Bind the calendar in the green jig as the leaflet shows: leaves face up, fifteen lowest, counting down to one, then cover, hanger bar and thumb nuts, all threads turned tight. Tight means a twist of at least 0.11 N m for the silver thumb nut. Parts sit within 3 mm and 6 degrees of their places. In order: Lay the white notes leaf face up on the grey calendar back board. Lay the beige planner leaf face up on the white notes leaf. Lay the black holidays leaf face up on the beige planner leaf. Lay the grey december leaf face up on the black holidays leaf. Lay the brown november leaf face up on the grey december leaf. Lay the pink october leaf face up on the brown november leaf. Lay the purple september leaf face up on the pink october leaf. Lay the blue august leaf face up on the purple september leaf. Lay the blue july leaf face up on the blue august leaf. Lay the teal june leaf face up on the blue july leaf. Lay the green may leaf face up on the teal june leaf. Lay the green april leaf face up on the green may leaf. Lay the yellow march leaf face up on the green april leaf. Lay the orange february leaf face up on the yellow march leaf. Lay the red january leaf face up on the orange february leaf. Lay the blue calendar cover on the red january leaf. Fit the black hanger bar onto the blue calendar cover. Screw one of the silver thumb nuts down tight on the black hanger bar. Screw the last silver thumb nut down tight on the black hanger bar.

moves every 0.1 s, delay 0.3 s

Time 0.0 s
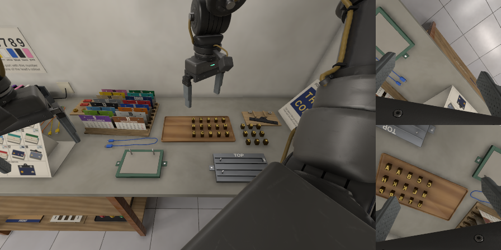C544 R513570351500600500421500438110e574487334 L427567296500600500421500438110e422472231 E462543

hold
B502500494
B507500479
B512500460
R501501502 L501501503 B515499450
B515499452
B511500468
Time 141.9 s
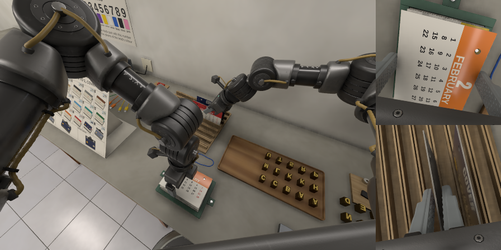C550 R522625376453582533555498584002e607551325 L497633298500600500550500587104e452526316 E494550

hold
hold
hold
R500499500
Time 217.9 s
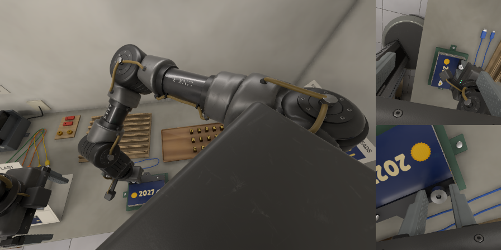C557 R445670290500600500401500485030e468563333 L422606259500600500486500599110e380502229 E456556

hold
hold
R501500500500500500479
hold
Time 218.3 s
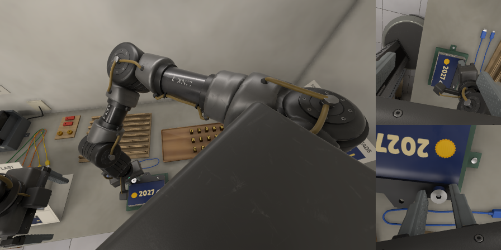C557 R445671291500600500412500453030e468562332 L422606259500600500486500599110e380502230 E456556

hold
hold
R500500500500512500500
R500500500500534500500
R500500499500552500500
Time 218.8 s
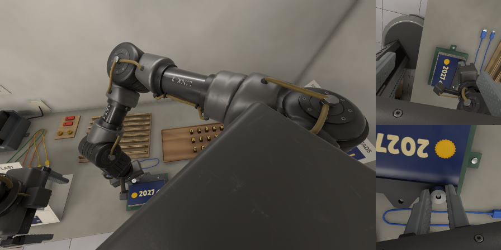C557 R445671291500600500412500453020e468562332 L422606259500600500486500599110e380502230 E456556

R500500500500558500500
R500500500500559500500
R500500500500559500500
R500500499500560500500
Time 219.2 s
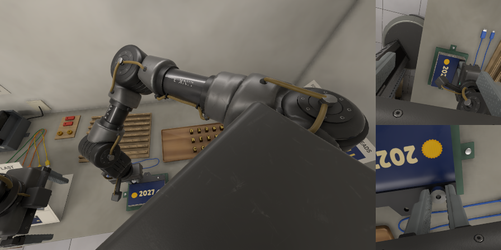C557 R445671290500600500400500499020e470566334 L422606259500600500486500599110e380502229 E456556

R500500500500559500500
R500500500500559500500
R500500500500560500500
R500500500500559500500e502505500
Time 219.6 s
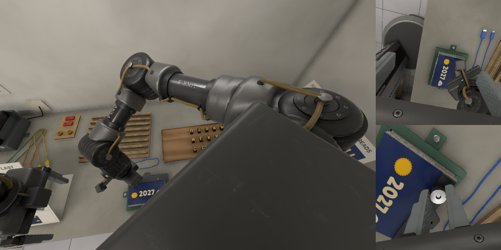C557 R445671290500600500430500571020e473573335 L422606259500600500486500599110e380502229 E456556

R500500499500559500500e500500500
R500500499500559500500e499498500
R500500499500560500500e500500500
R500500500500559500500e499499499
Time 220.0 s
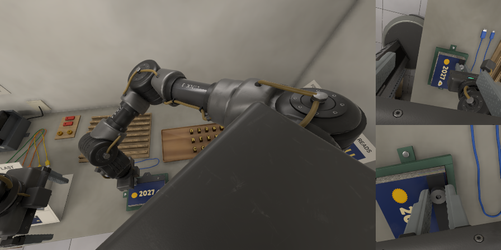C557 R445671290500600500502500600020e474576336 L422606259500600500486500599110e380502229 E456556

R500500500500559500500e499498500
R500500500500552500500
R500500499500538500500
R500500499500527500500e501502500
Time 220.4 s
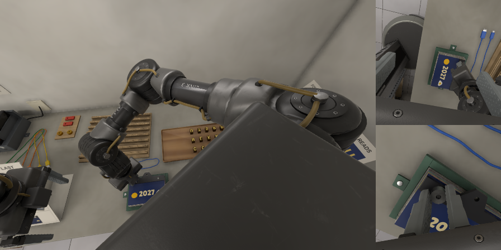C557 R445671291501600500573500569019e474575336 L422607259500600500486500599110e380502229 E456556

R500500500500490500500e499497500
hold
hold
hold
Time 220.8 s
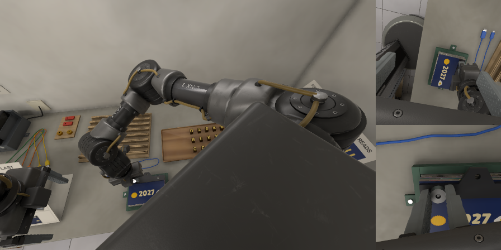C557 R445671290500600500596500528020e474576336 L421606259500600500486500599110e380502229 E456556

hold
R500500500500509500500
R500501500500519500500
R499501500500527500500e499498500
R500500500500493500500e499498500
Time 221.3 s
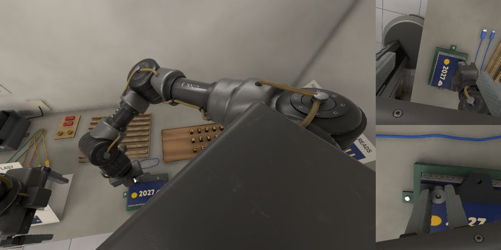C557 R445671291501600500590500544019e474576336 L422606259500600500486500599110e380502229 E456556

hold
hold
hold
hold
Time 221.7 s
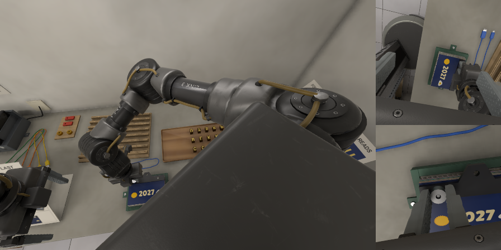C557 R445670291501600500593500537020e474576336 L421606259500600500486500599110e380502229 E456556

R500500500500500500518
hold
hold
hold
hold
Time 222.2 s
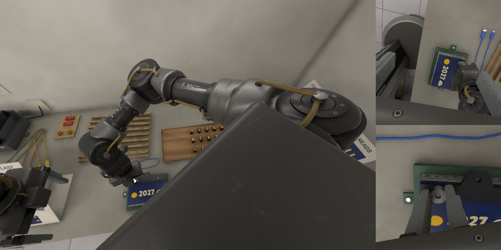C557 R445670291501600500591500541019e475576336 L421606259500600500486500599110e380502229 E456556

hold
R501498500
R500494500
R500489500
R500483500e494479501
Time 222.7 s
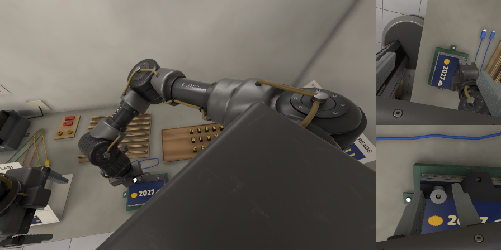C557 R445670291501600500591500541037e475576336 L422606259500600500486500599110e380502229 E456556

R502480501e494475502
R505479503500499500500e497477504
R515482508500498500500e507484513
R531485518500496500500
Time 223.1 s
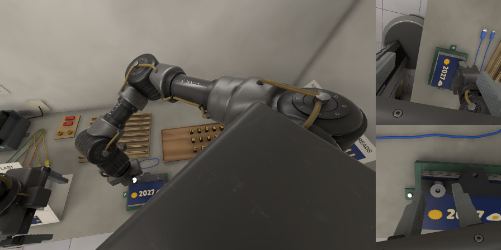C557 R445665291500600500591500541037e473569337 L422606259500600500486500599110e380502229 E456556

R545490526500495500500
R551494530500494500500
R552497530500494500500
R552499530500493499500
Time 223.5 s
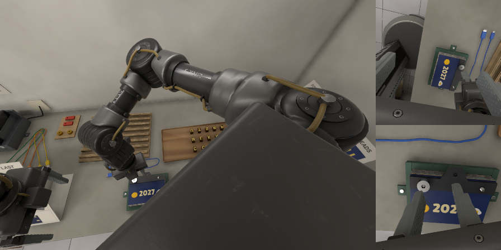C557 R455659297500600500589500545037e480564346 L422606259500600500486500599110e380502230 E456556

R551500529500493499500
R551501529500494499500e550497530
R552501530500494500500e555497527
R552501530500494500500e560497525
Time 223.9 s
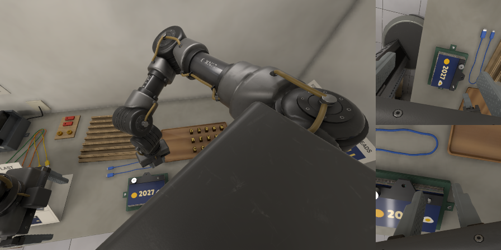C557 R475658308500600500585500553037e496563359 L422606259500600500486500599110e380502229 E456556

R551501530500494500500e568502522
R551501529500494500500e575503518
R551501530500494499500
R551501529500494499500
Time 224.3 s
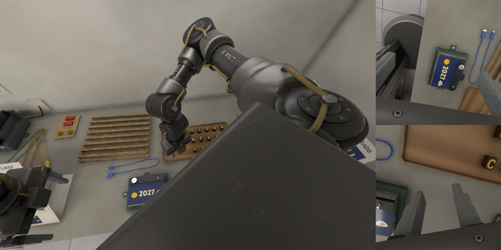C557 R495658320500600500580500560037e520563369 L422606259500600500486500599110e380502229 E456556

R551501530500494500500
R551502529500493500500
R551501530500493500500
R551501529500494500500
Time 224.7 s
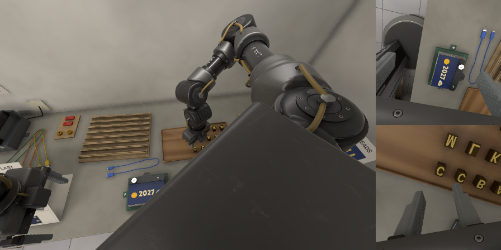C557 R515659332501600500575500566037e552562372 L422606259500600500486500599110e380502229 E456556

R552501530501494500500
R552501529500494500500
R551501530500493500500
R550501530500493500500
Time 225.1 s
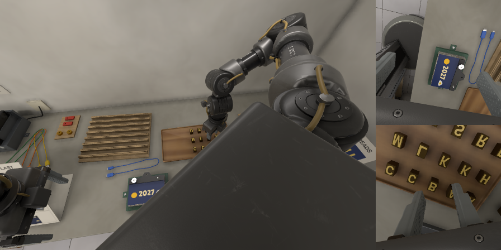C557 R535659343500600500569500572037e583559364 L421606259500600500486500599110e380502229 E456556

R550501530501493500500
R551501530501494500500
R551501529500494500500
R551501529500494500500
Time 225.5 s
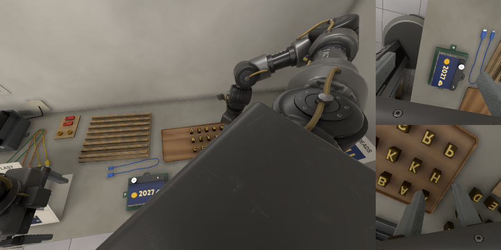C557 R555660355500600500562500578037e605554352 L421606259500600500486500599110e380502229 E456556

R551501530500493500500e521497477
R551501530501493500500e516499480
R551501530500494500500e512500485
R550501529500494500500
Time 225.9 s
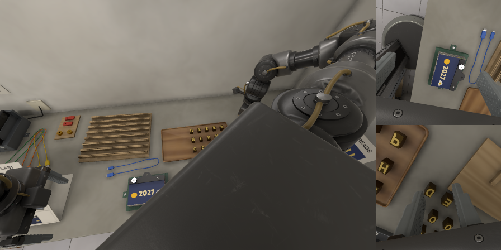C557 R575660367500600500555500583037e615552342 L421606259500600500486500599110e380502229 E456556

R551501529500494500500
R551501530501493500500
R549505529501494499500
R547513528501494499500
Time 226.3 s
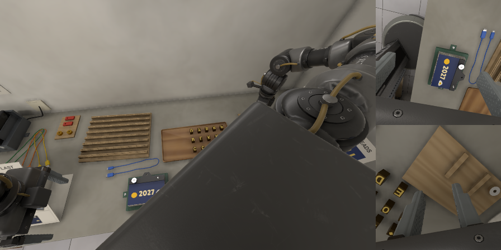C557 R595661378499600499548501588037e619552338 L421606259500600500486500599110e380502229 E456556

R537521523500495499500
R523525514
R509525506
R502518500501500500500
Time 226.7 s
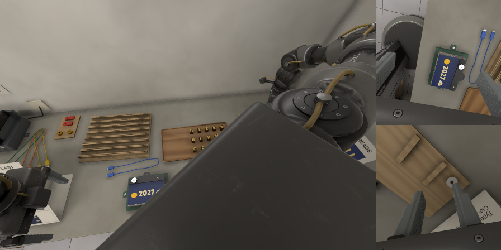C557 R613665389500600500541500591037e614553343 L421606259500600500486500599110e380502229 E456556

R499510499
hold
hold
hold
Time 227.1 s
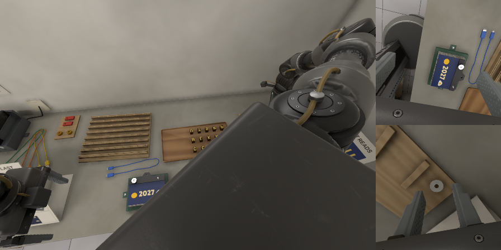C557 R616673390500600500540500592037e609556347 L422606259500600500486500599110e380502229 E456556

hold
R500507499
R500513498
R500517497
